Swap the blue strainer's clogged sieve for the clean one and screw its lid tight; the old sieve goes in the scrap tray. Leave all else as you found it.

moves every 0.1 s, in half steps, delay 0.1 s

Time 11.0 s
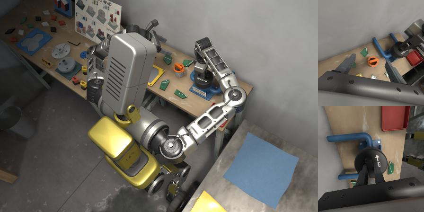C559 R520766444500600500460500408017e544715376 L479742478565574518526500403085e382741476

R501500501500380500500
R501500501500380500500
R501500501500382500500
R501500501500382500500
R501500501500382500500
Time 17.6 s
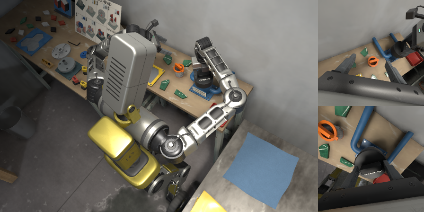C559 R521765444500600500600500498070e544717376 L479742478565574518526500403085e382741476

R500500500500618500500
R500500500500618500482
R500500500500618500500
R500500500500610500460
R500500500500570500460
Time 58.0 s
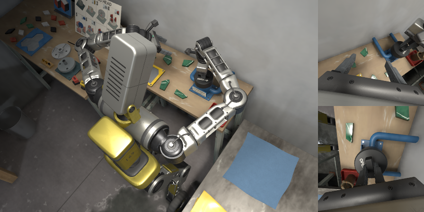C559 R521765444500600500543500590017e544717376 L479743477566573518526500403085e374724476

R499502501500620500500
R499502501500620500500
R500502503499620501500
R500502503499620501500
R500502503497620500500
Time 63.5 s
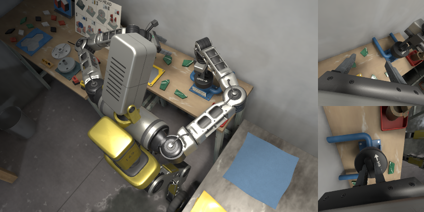C559 R520766444500600500448500415019e544714376 L478743477566573518526500403085e374725476

R503502500500508500536
R503498500500510500500
R501480501500506500500
R500458497503500500506
R504438484516498501500
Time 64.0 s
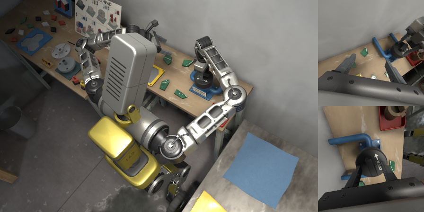C559 R521763444500600500445500417059e543713376 L478743478566573518526500403085e374725476

R509430470530500501509
R515438456545502502500
R516450446555502500508
R516454443558502500500
R515456445555502500504
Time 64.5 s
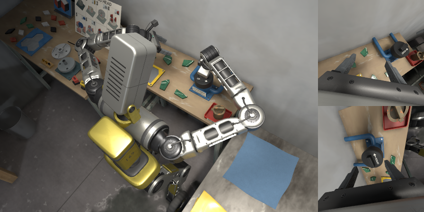C559 R524746434500593538444531423076e554710353 L478743477566573518526500403085e374725476

R510464455545502502500
R506474467531500502500
R504488484516500501500
hold
hold
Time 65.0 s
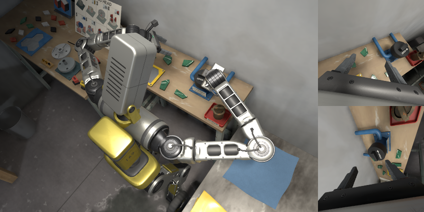C559 R527739425499576565443553437080e557715326 L478743477566573518526500403085e374725476

hold
hold
hold
hold
hold
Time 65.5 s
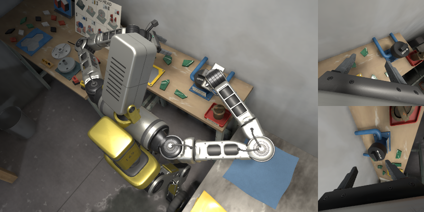C559 R527739425499576564443552437080e557715326 L478743477566573518526500403085e374725476

hold
hold
hold
hold
hold
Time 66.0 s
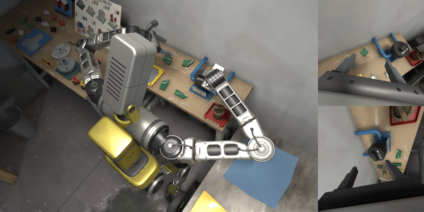C559 R527739425499576564443552437080e557715326 L478743477566573518526500403085e374725476

done
